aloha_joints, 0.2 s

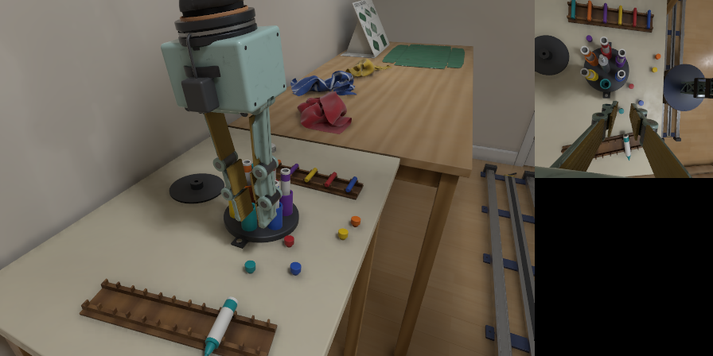R joints -6 41 110 -5 36 107, 714 61 110, -11 -6 -99, -99 11 10, 31. Torso joints 147. Camera 497 432 407, 40 -77 -50, -89 -45 -2
[-0.113, 0.715, 1.924, -0.084, 0.621, 1.859, 0.17, 0.147]

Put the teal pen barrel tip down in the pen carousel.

[-0.033, 0.718, 1.952, 0.260, 0.579, 1.433, 0.17, 0.147]
